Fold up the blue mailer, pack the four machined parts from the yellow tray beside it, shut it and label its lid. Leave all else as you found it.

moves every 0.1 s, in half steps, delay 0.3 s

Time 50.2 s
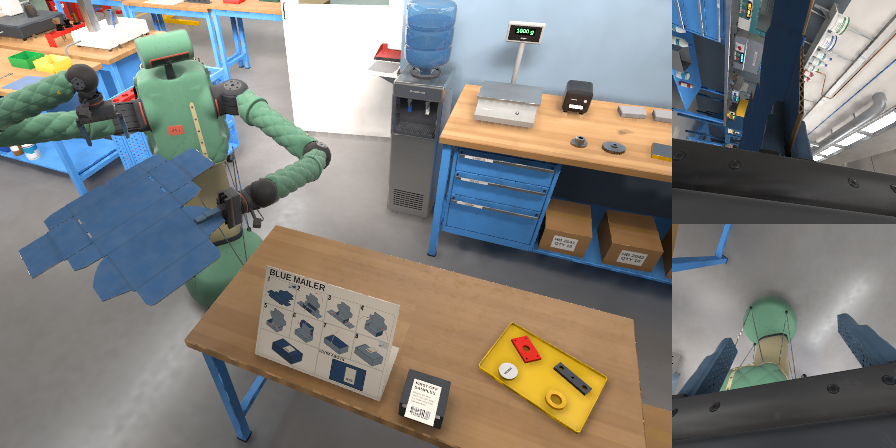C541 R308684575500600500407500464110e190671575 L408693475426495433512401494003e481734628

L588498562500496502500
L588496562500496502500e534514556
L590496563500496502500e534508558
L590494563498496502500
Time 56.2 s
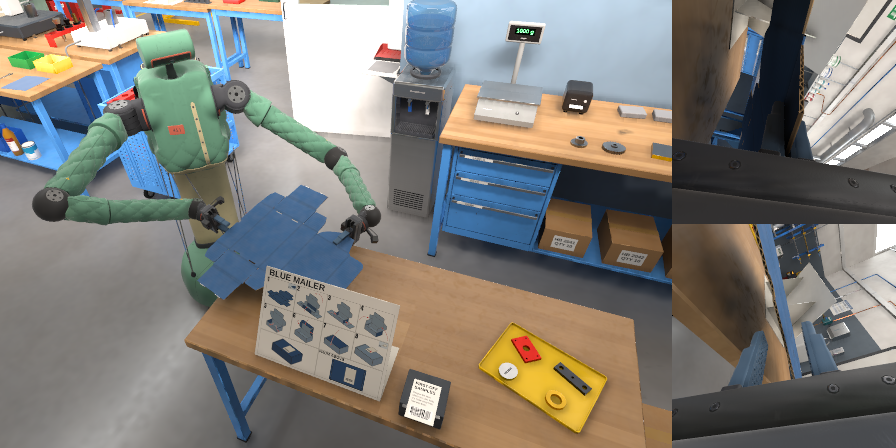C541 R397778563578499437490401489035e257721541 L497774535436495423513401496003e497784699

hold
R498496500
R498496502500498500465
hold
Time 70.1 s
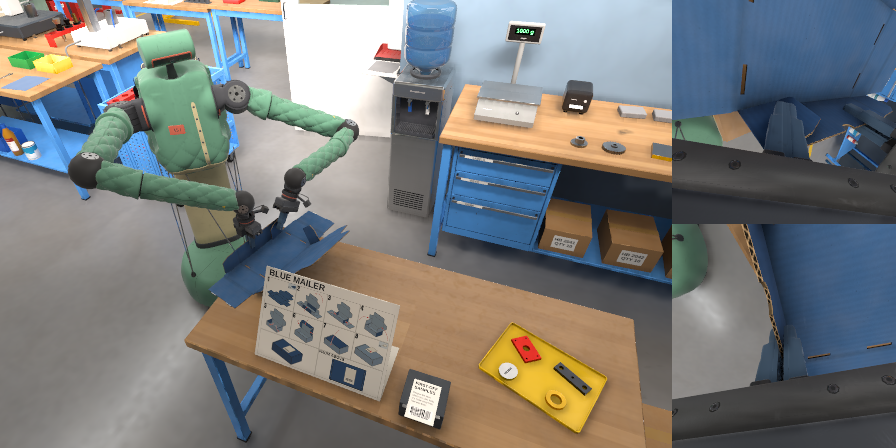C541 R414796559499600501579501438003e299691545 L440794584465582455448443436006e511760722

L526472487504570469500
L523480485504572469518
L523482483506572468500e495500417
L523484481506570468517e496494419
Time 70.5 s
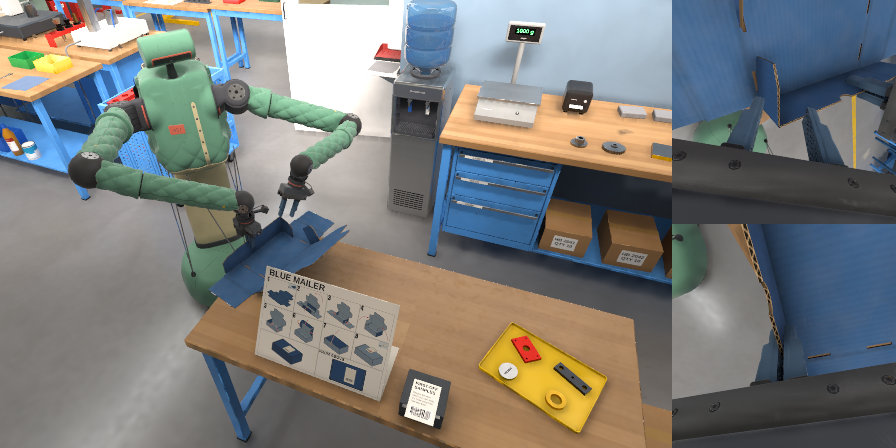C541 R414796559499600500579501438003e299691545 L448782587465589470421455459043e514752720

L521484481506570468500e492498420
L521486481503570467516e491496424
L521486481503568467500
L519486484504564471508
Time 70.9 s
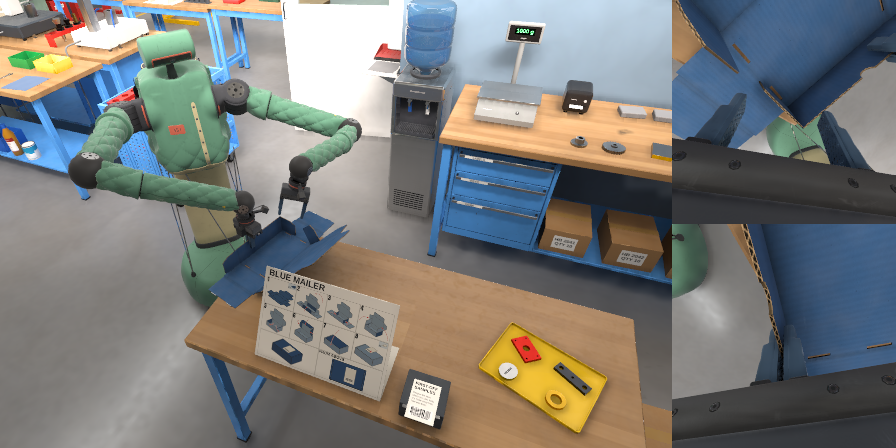C541 R414796559499600501579502438003e299691545 L453779583475596488403476505079e513751705

L516486487503554475500
L512490489502540481500
L505492495502520489500
L500496500501506496500
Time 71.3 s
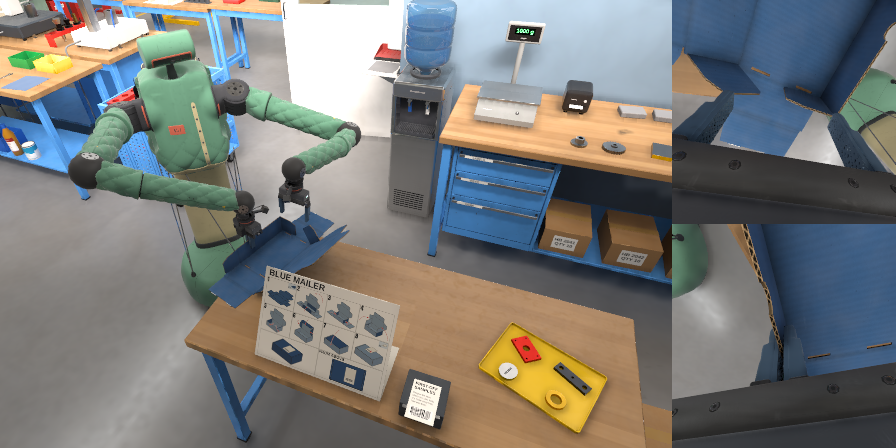C541 R414796559499600501579501438003e299691545 L458776579494600499414495550103e512748693

hold
hold
hold
hold
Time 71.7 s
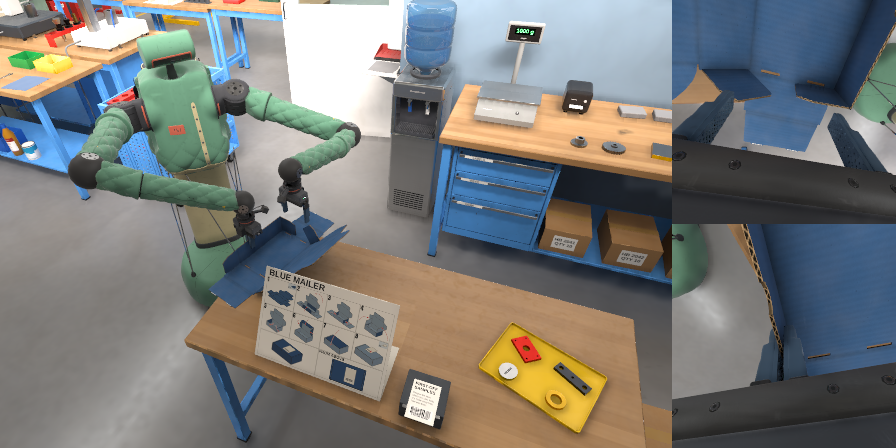C541 R414796559499600501579501438003e299691545 L459776578500600500421500561103e512747689

L496498499
hold
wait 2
L509504496500500500503
L521512492500500500505
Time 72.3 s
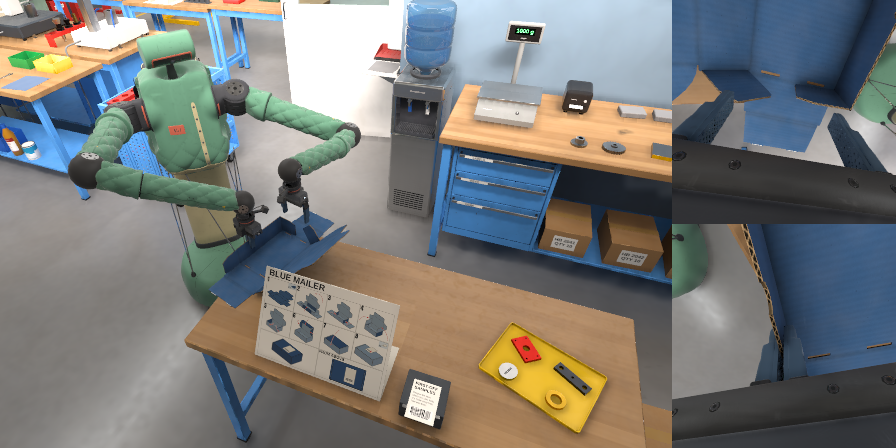C541 R414796559499600501579501438003e299691545 L459776577500600500421500561103e511747689

L528522488
L528526488
L519528492
L505526497
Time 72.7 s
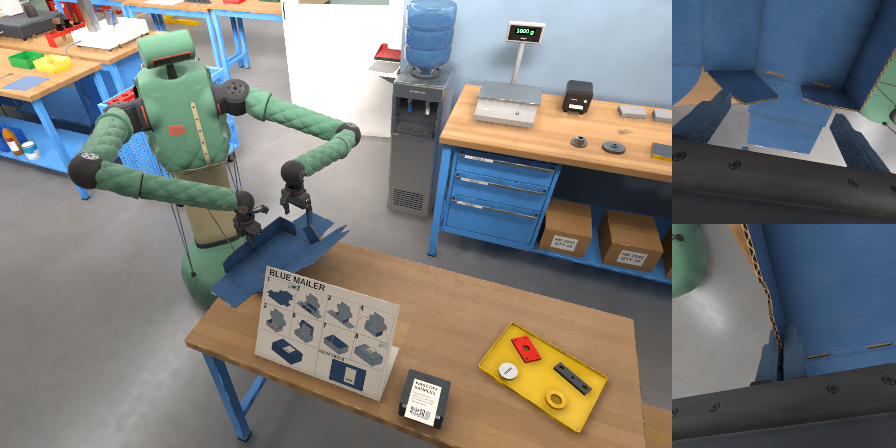C541 R414796559499600500579501438003e299691545 L462778576500600500421500561108e511747689

L493522504
L486514509
L480504514
L477504517500500502496
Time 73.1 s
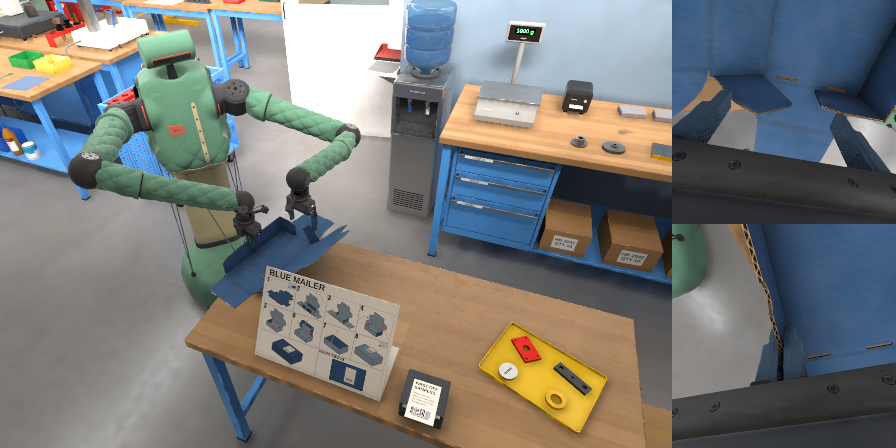C541 R414796559499600501579501438003e299691545 L465784575500600500421500561108e511749690

L475506517
L475508517502500502486
L477510517
L477512517503502504486
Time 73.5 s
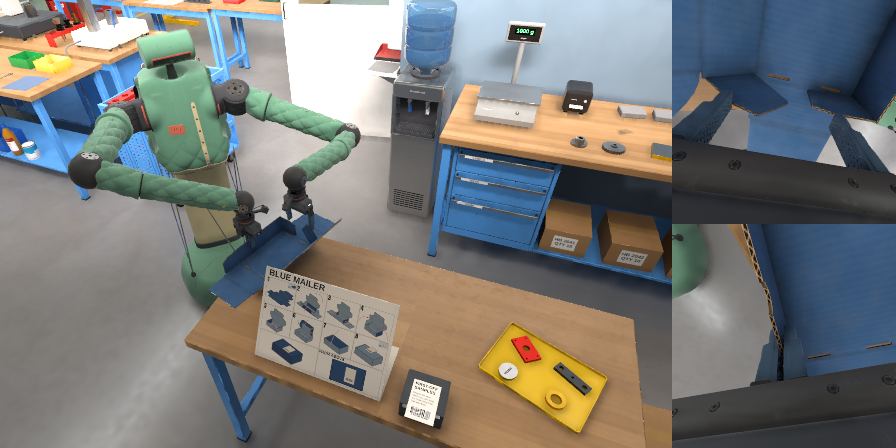C541 R414796559499600500579501438003e299691545 L462784577501600499421502561105e511750692

L480518514
L484518511500500502491
L489518506
L495512503502500502491
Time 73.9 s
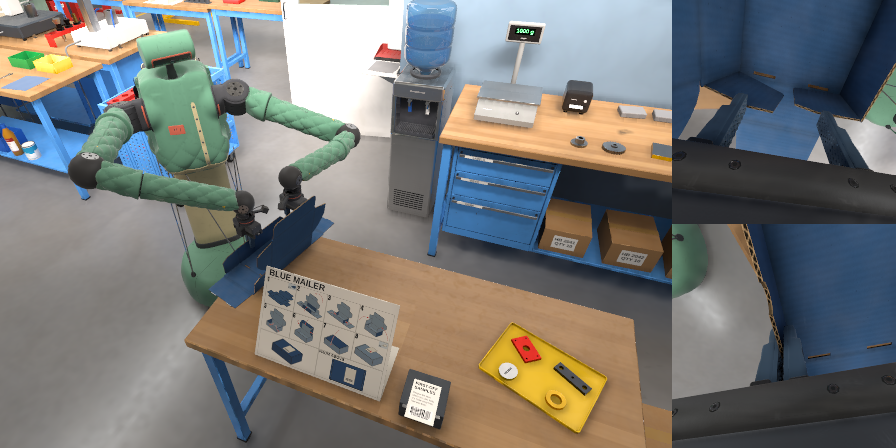C541 R414796559499600500579501438003e299691545 L458786580501600499421501561078e511750693

L496512501
L500512500
hold
hold
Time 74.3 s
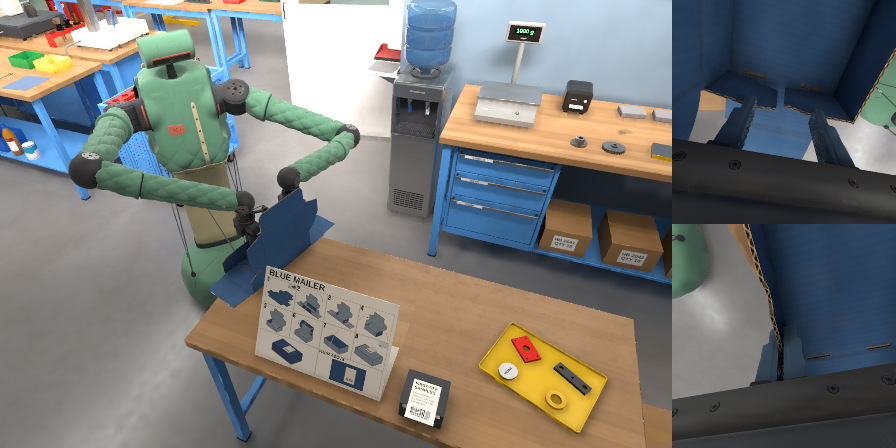C541 R414796559498600501578502438003e299691545 L456788581500600500421500561058e511751693

R498498500500500500500
hold
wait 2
R498498500500500500500
hold
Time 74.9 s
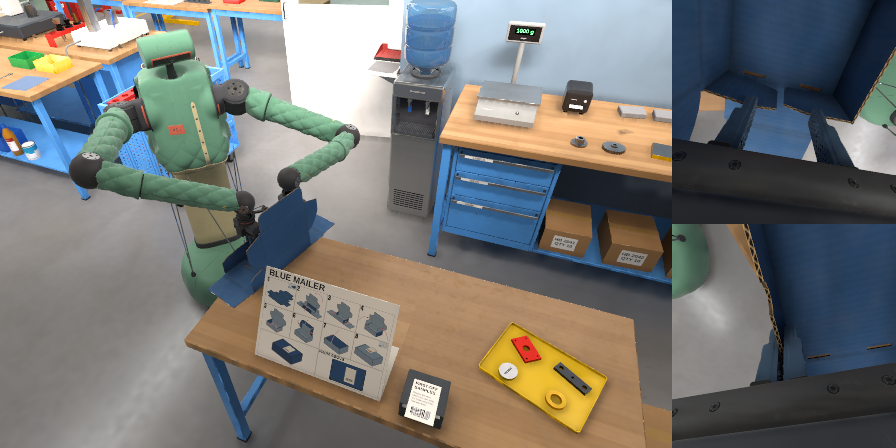C541 R414796559498600501578503438003e300691545 L456788581500600500421500561057e511752693

hold
hold
R498498500500500500521
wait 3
R498486500500500498500
R498446498
R496412491504506499500e482468502
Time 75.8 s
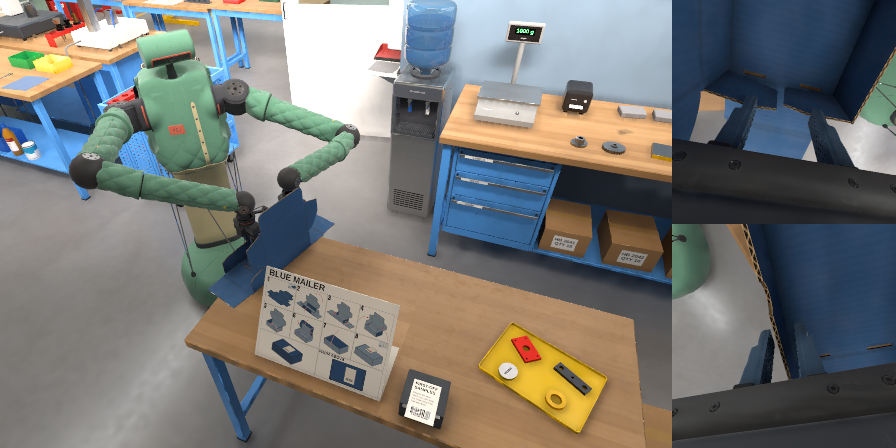C541 R414797559497600501578503438024e300691545 L456788581500600500421500561057e511752693

R489410466519530502500e469488496
R481432438533552503497e461518490
R476464421544566503500e460544486
R475486419546570505500
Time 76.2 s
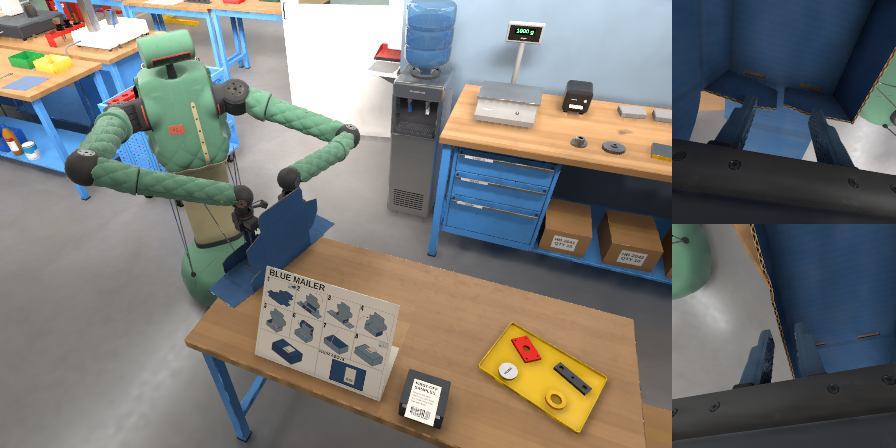C541 R414787558498600502577503436024e297687545 L456788581500600500421500561057e511751693

R475498419546570505500
R479500419544570505495e473568489
R482508414544570505500e480570492
R490518412544570505493e491578494
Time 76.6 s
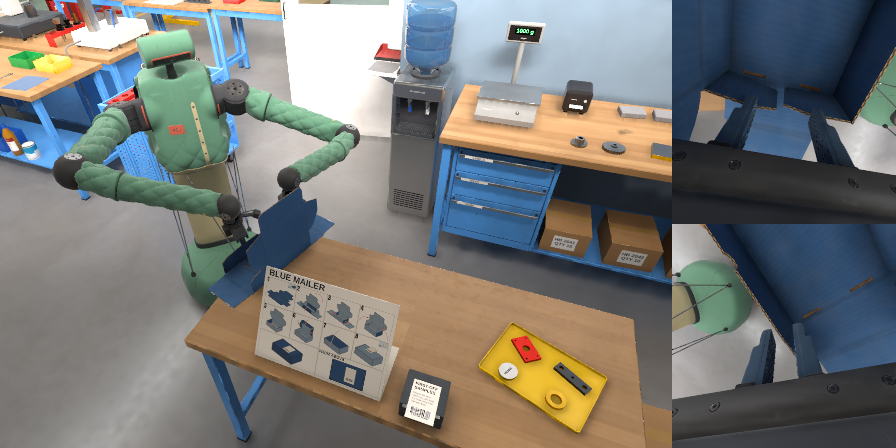C541 R410778543502595530543526414021e287692542 L456788581500600500421500561057e511752693

R497530405544570505500e499582496
R507540396544570503493e515598501
R527544392539562502500e548616506
R551546400531550504500e586624519
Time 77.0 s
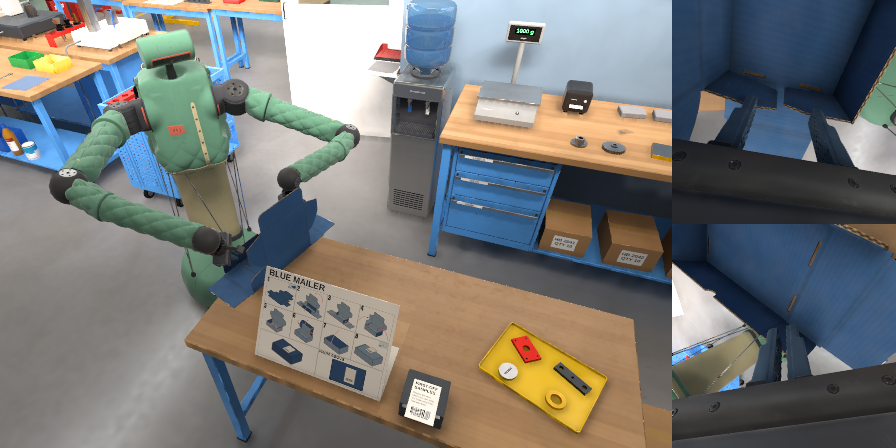C541 R407780525521582553497555417007e280705541 L456788581500600500421500561057e511752693

R584544430519530502500
R602538469506514501500e655576540
R593520528e606550531
R560514565e540530514
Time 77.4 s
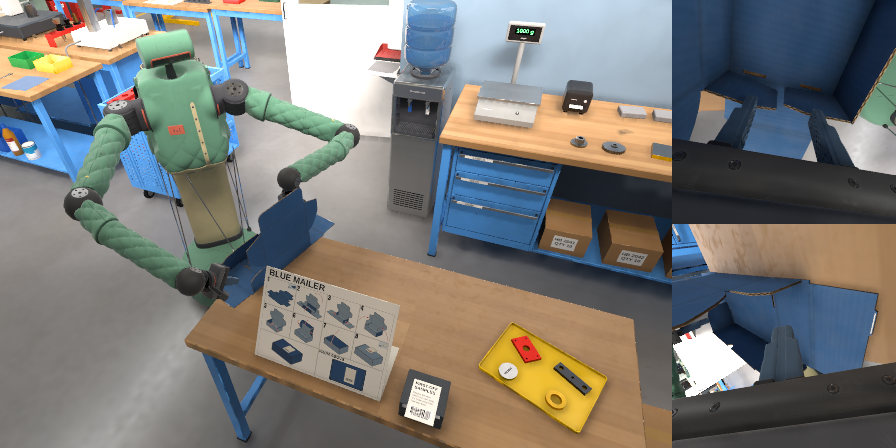C541 R412788503544566561463575445000e286725542 L456788581500600500421500561057e511751694

R505510556498502498500
R464514534495504497500
R448516527493508495500
R457514539489510494500
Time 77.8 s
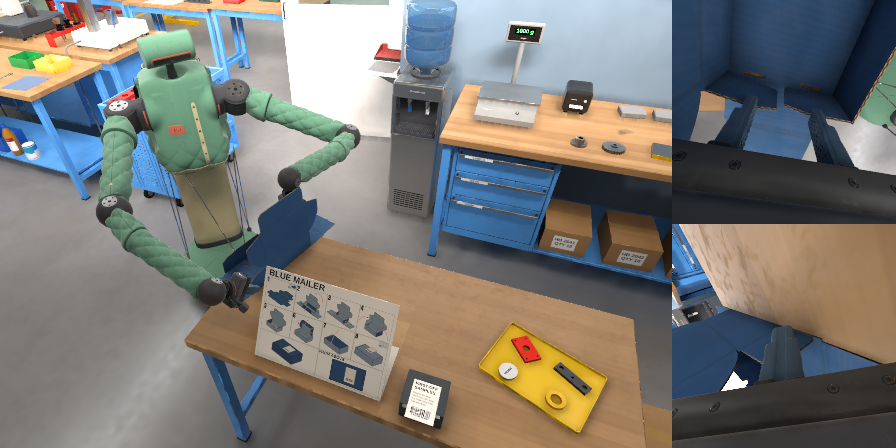C541 R429795504547564560459576450000e302735546 L456788581500600500421500561057e511751693

R472508551485514495500
R485502556483514495500e440490494
R500500559481514496500e458478494
R508500560479514496500
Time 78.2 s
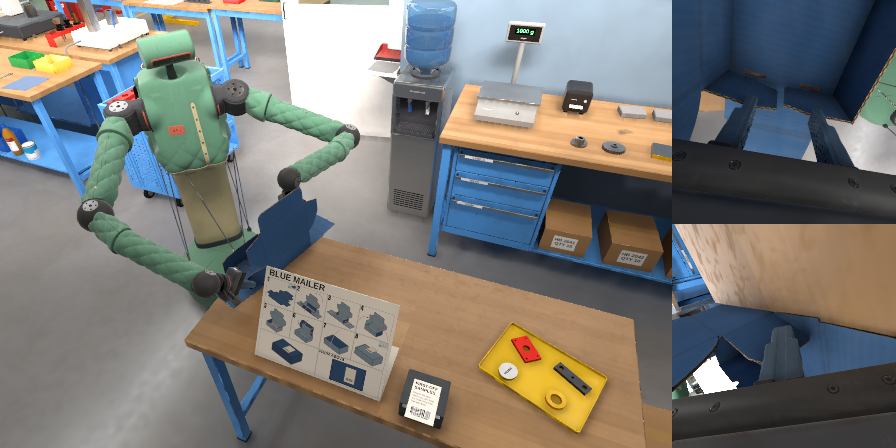C541 R422798511552566554459575449000e285736543 L456788581500600500421500561057e511752693

R512500561477512499500
R514500556480510500500
R526500550478510502500
R539500539478510502500
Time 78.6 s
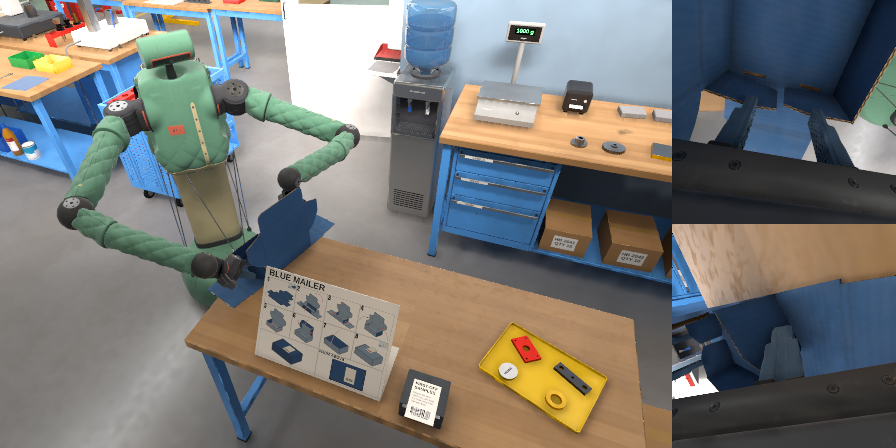C541 R422799523559571538455569443000e272731542 L456788581500600500421500561057e511752693

R549496521478508500500e565452499
R552494506480506502500
R547490499484506501500
R528484496490504500500
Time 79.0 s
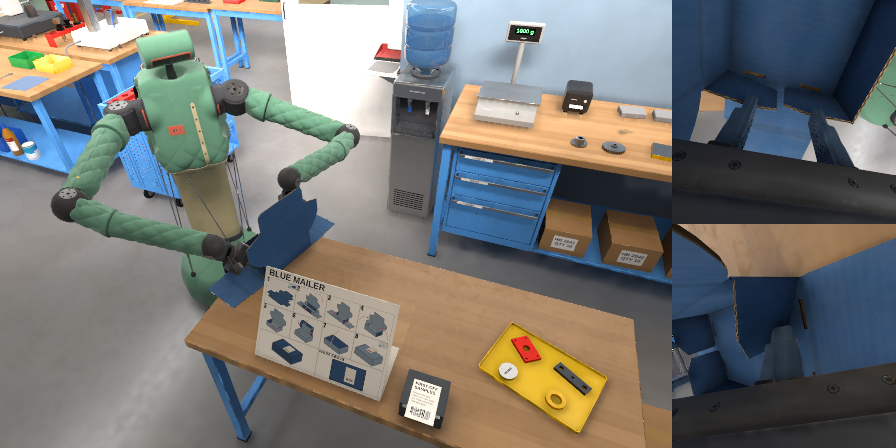C541 R427800533561576522449559437000e274721541 L456788581500600500421500561057e511752693

R491460494494502499500
R453434491498500500500e463468497
R418414490505496505500e430470496 Le497508495
R398414492515488511500e416492497
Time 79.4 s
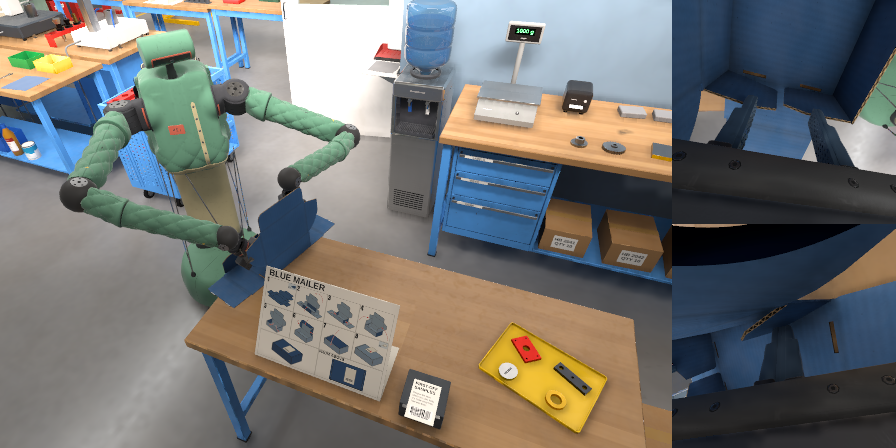C541 R437799533561579510446551433000e285711541 L456788581500600500421500561057e511751693

R380428494529478523500e424510499 Le496504499
R368456503539470529500e441528500
R363482508536472527500e441532502 Le497516495
R366502513526478519500e438522505
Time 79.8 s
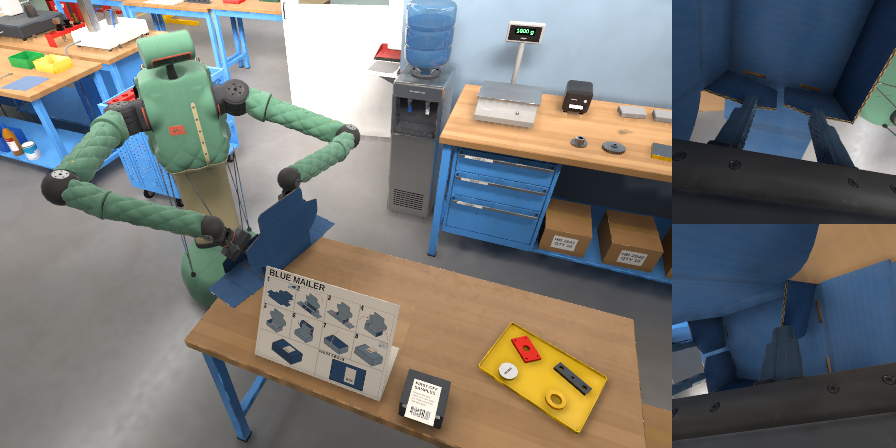C541 R423784531558580514446551433000e271703540 L456788581500600500421500561057e511751693

R394550532515488511500e446542505
R435574544e468542502
R480590551e502550500
R511570543e530546496
